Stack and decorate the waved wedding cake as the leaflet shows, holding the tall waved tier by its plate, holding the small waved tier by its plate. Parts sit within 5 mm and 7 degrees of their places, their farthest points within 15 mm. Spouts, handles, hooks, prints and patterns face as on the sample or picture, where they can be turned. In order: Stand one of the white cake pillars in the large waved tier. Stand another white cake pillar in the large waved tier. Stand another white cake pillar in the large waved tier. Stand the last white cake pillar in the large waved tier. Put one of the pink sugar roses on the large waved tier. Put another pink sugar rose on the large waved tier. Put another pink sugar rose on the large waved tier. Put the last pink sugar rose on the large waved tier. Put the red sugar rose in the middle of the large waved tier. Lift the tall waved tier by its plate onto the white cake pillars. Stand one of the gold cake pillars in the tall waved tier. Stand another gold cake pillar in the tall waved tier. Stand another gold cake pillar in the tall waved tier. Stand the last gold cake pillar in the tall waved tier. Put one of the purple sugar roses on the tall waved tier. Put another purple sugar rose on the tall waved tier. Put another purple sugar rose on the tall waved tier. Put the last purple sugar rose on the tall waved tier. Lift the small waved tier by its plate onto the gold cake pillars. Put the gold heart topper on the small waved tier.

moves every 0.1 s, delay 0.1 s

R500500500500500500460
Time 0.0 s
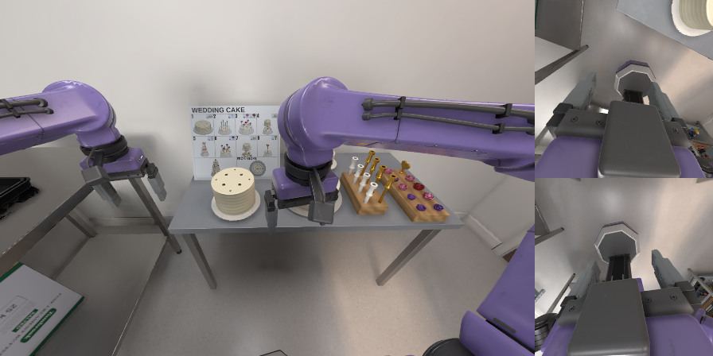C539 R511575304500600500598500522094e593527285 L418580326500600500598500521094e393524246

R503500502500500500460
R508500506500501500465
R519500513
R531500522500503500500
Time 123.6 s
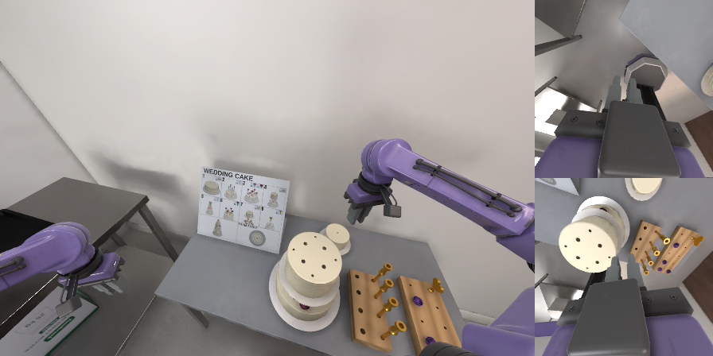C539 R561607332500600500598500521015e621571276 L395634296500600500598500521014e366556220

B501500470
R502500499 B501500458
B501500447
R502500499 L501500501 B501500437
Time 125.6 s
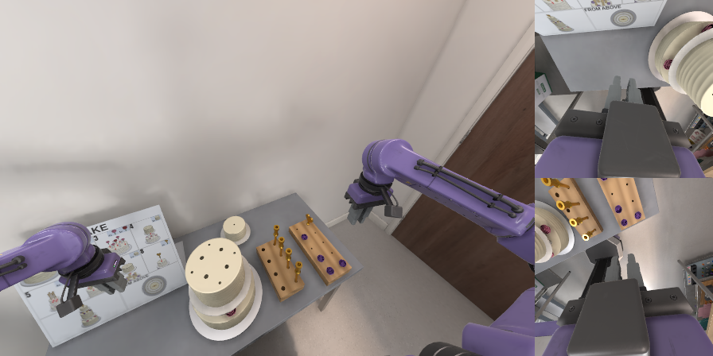C539 R561607331500600500598500521015e621571276 L395634296500600500598500521014e366555221

R500499500
hold
hold
hold
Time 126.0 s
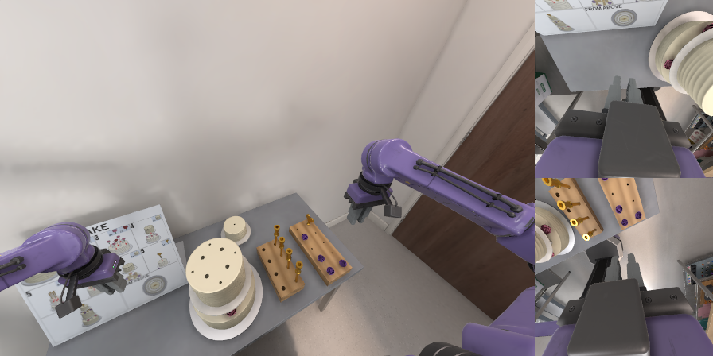C539 R561607332500600500598500521015e622571276 L395634296500600500598500521014e366556220

hold
R495504501500500500527
R490510503
R480520507500501500500
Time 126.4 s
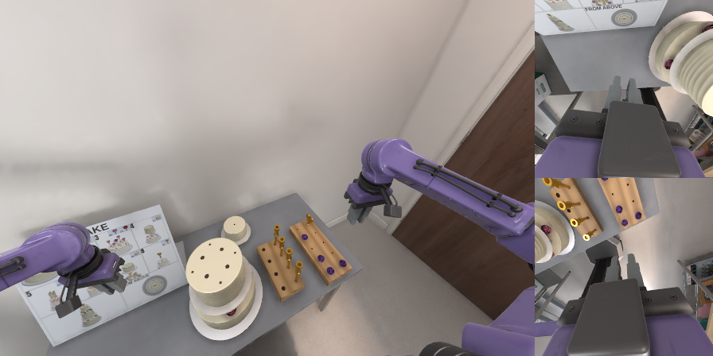C539 R561606332500600500598500521015e621571276 L395634296500600500598500521014e366556220

R470529511500502500500
R461537514500502500500
R456542516500502500500
R454544516500502500500
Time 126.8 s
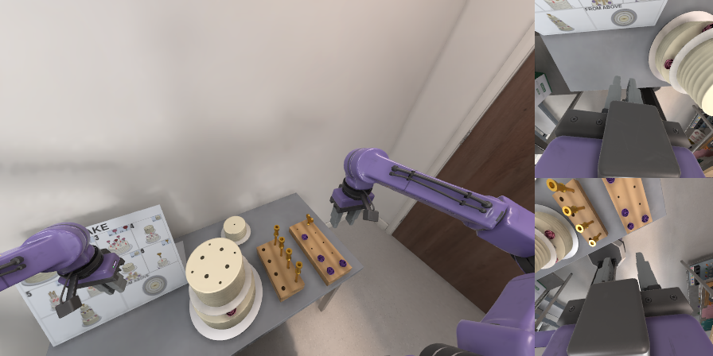C539 R552615335500600500598500520042e617570283 L395634296500600500598500521014e366556220

R453545516501502500500e470506538
R453545516501503501500e467510537
R452545516e464514536
R453545517501503501500
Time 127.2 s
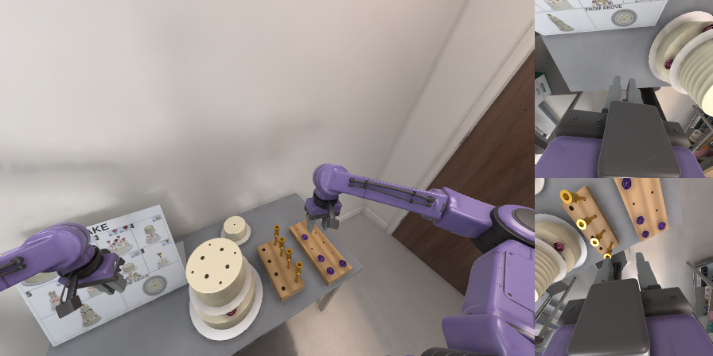C539 R539628340501600499598499518042e608571296 L395634296500600500598500521014e366556220

R453545517
R455543516501502500500
R459539514501502501500
R468530510
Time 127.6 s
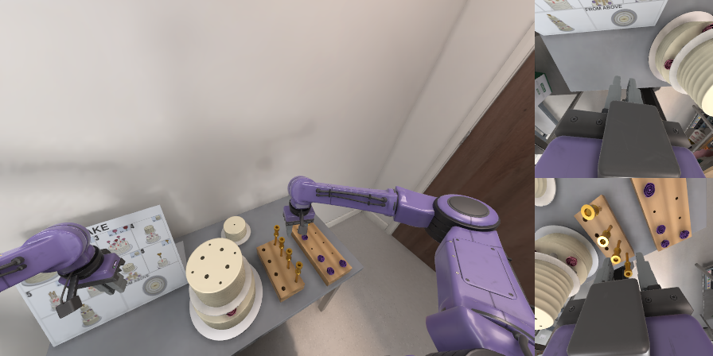C539 R521646346501600499599499514042e594575308 L395634296500600500598500521014e366556220

R479521507e479513510
R489510504
hold
hold
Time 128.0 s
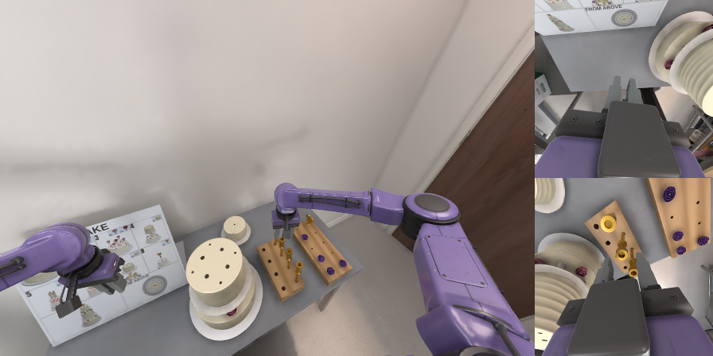C539 R512654349500600500599500513042e585579312 L395634296500600500598500521014e366556220

R500500500500500500500
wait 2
R499507499
R498514498
R498523498
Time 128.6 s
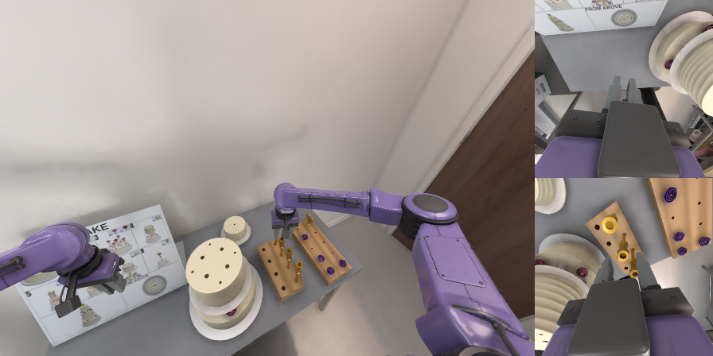C539 R512654349500600500599500513042e585579312 L395634296500600500598500521014e366556220

R499528499500501500500
R500526500e497513500
R500521500e497512500
R500512500e498508500
